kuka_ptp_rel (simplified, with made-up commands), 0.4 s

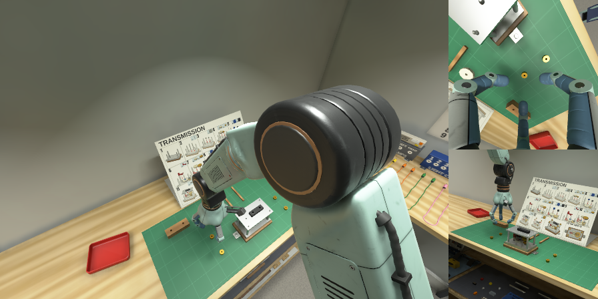R joints -26 26 114 -7 32 -105, 384 201 81, 1 0 -100, -74 67 0, 58, tips 0 -35 139, 33 19 142, -33 19 142. Torso joints 269. Base. Camera 57 201 725, 75 -8 -66, -11 -99 0

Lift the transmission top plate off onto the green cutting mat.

PTP_REL {A1 4.66, A2 -4.74, A3 0.48, A4 1.18, A5 4.00, A6 -0.19}
GRIP(100.1)
SET_thumb({thumb_x 0.0, thumb_y -11.4, thumb_z 2.7})
SET_index({index_x 5.0, index_y 3.2, index_z -0.2})
SET_middle({middle_x -5.5, middle_y 2.7, middle_z -0.1})
